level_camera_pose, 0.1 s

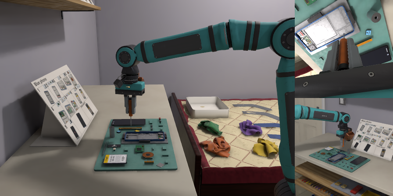R -72 347 985, 0 100 0, -97 0 24, 15. Base. Camera 1274, 0 29 96, 100 1 0
R482587496500600500403500524015 B500500500

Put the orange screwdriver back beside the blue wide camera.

R475586496500600500425500566000
